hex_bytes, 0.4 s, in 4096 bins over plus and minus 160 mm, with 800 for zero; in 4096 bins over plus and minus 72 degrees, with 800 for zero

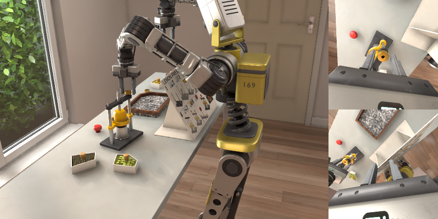R 6 370 1615, 0 100 1, 81 0 59, 35. L -174 543 1459, 0 100 0, 97 0 -25, 43. Base. Camera 1633, -1 40 92, 100 3 0

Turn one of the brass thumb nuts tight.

800800800800800800AF88008008008008007FCED8800800800
